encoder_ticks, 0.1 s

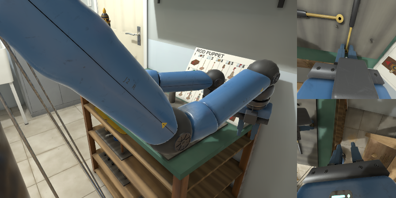R joints -13 31 77 5 -99 154, 630 -67 118, 14 12 -98, 64 -77 0, 29. L joints -11 32 59 0 -90 121, 612 112 20, 0 0 -100, 94 34 0, 15. Torso joints 673. Base. Camera 145 -472 520, 29 84 -45, 94 -33 0
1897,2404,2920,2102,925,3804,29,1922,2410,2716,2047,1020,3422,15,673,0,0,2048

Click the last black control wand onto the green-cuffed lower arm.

1897,2404,2920,2102,924,3804,29,1922,2408,2739,2047,999,3422,0,673,0,0,2048
